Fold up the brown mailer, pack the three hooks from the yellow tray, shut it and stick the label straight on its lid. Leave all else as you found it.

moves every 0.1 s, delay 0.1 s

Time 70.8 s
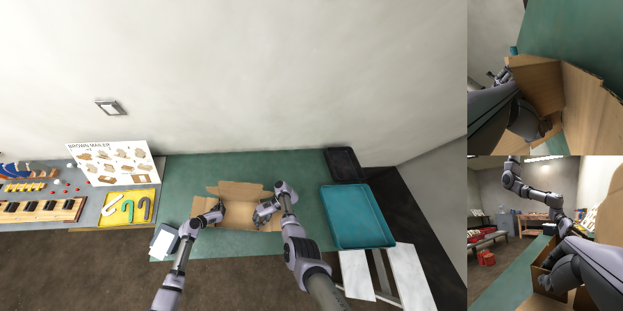C562 R533722266479575438403477504000t516541623i521554625m505552624r489549620l471550610e552641240 L478727292514553584404486525000t515460623i521447626m505449623r489453621l472451610e444650192 E508562

hold
L499507498503501500500
hold
hold
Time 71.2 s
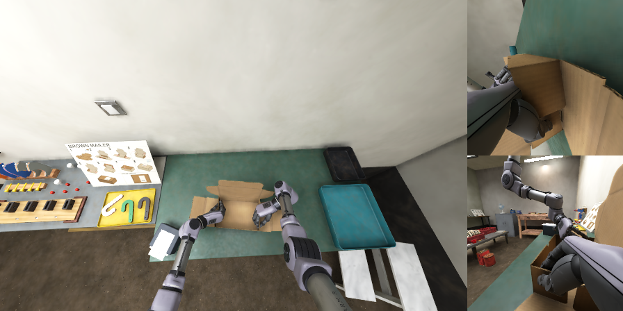C562 R533722266479575438403477504000t516541623i521554625m505552624r489549621l471550610e552641240 L478727292513552585404485524000t515460623i521447626m505449623r489453621l472451610e444650192 E508562

hold
Rt500514495i499488495m500497499r500498499
R500500500t499500500i500499500m500499500r500499500
R500499500t500499500i500501500m500501500r500501500l500501500
R499499500r500501500
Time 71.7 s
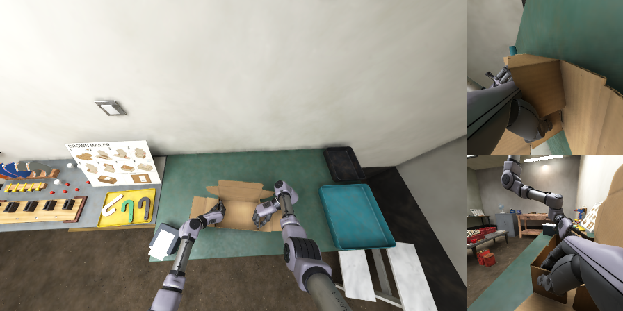C562 R533721266479576438403477504000t516540624i521555626m505553624r489550621l471550610e552641239 L478727292513552584404485524000t515460623i521447626m505449623r489453621l472451610e444650192 E508562

R499498500t500500499i500501499m500501499r500502500l500502500
Rm500501500l500502500
R500499499t500496500i500505500m500505500r500505500l499504500
Rt499490500i501508500m500509501r499508500l498509500
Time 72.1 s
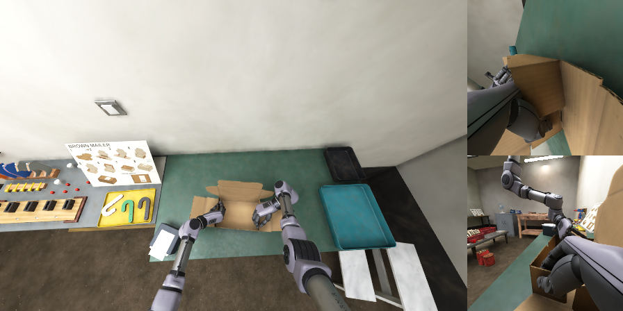C562 R533721266479576438403477504002t516538624i521557625m505554624r489552621l471552610e552642238 L478727292513552584404485524000t515460623i521447626m505449623r489453621l472451610e444650192 E508562

Rt499489500i501508500m500510501r499513501l498511500
Rt499493500r499510501
Rl499506500
Rr500502500l499504500
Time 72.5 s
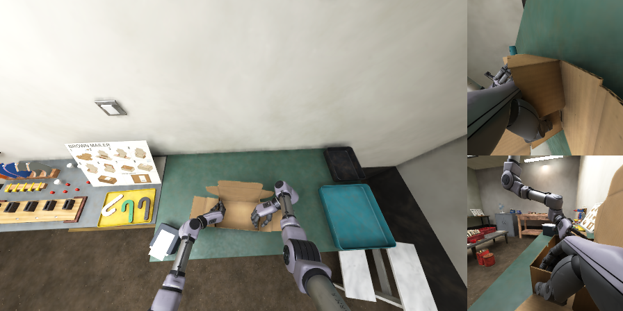C562 R533721266479576438403477504022t515528624i522565625m505565625r488565622l468564610e552642238 L478727292513552584404485524000t515460623i521447626m505449623r489453621l472451610e444650192 E508562

Rm500501500r500501500
R501500499
hold
R500501498
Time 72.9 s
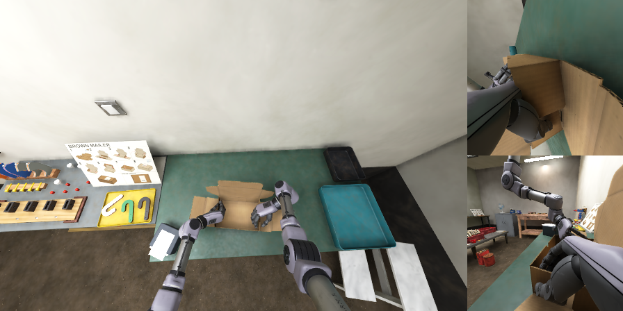C562 R533721266479576438403477504023t515528624i522565625m505565625r488565622l468566610e552642238 L478727292513552584404485524000t515460623i521447626m505449623r489453621l472451610e444650192 E508562

hold
hold
R501495500504505498500t500496500i500505500m500505500r500505500l499505500
R502489501508510496500t500492500i501508500m500508500r499508500l498508500
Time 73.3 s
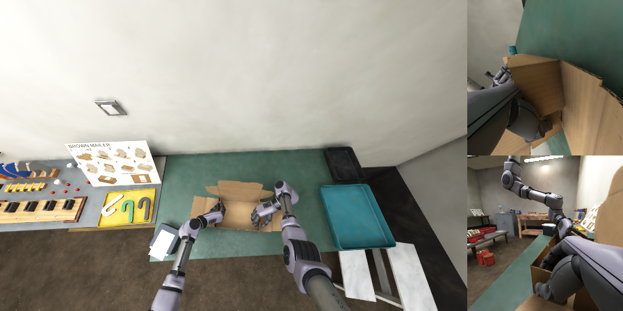C562 R533721266479576438403477505023t515528624i522565625m505566625r488566622l468567610e552642238 L478727292513552584404485524000t515460623i521447626m505449623r489453621l472451610e444650192 E508562

R503487497509512495500t500489500i501511500m500511500r499511500l498510500
R502486499510513495500t500488500i501511500m500511500r499511500l498510500
R502482500513517493500t500490500i501509500m500509500r499510500l498508500
R505477500517520492500l499506500
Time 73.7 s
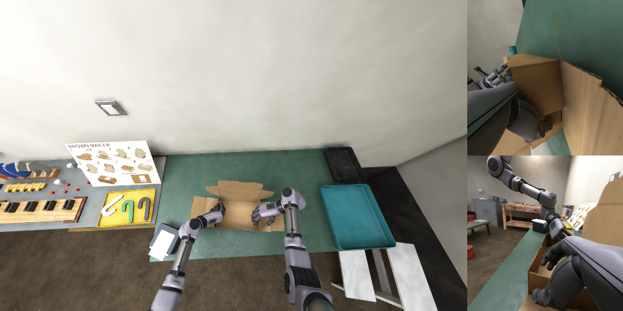C562 R534715268476586454403483519047t515516624i523578625m505578625r486578622l465579610e552649219 L478727292513552584404485524000t515460623i521447626m505449623r489453621l472451610e444650192 E508562

R513475500522518492500r500503500
R522475501526512493500m500501500
R533481501527500494500
R542488501527489495500
